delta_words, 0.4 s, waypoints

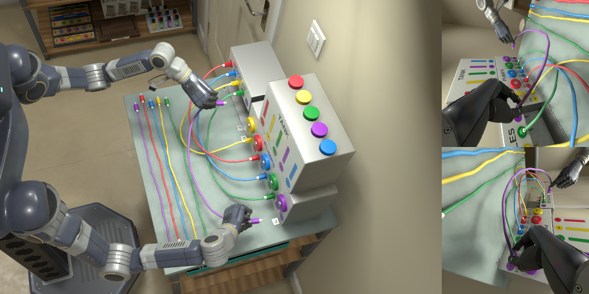R 162 1256 451, 70 70 14, -19 0 98, 0, tips 15 37 125, 16 57 127, 7 45 64, -10 43 57, -22 41 52. L 45 1153 835, 64 72 28, -39 -1 92, 0, tips 17 -39 125, 24 -56 127, 7 -45 63, -10 -43 56, -22 -41 51. Base. Camera 2194, 5 87 50, 100 -6 0

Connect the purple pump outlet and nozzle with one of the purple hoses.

R right 51 down 31 away 15 ccw 6t501515495i502483494m500500500r500500499l501500500 L right 52 down 27 away 10 tipnear 1 cw 6 open 1t500480493i496519492m500500500r499500500l500500500 B500500500
